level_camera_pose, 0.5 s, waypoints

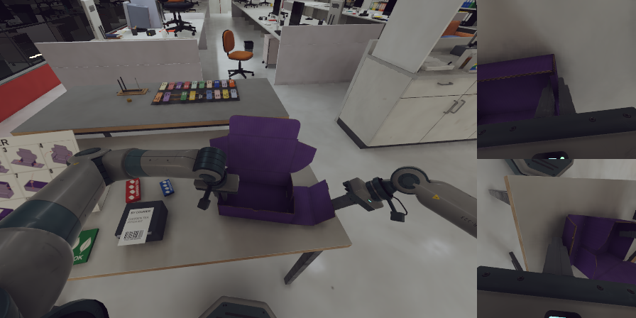R 301 574 325, -61 79 11, -78 -62 7, 0. L -61 562 367, 3 96 26, -99 0 13, 9. Base. Head 7 44. Camera 1382, 0 70 71, 100 0 0
R575644331439579511422438507000 L485640342503596526401500513009 B500500500 E500500

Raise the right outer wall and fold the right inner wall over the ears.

R572643331440579513421439506000 L485640342503596527401500512004
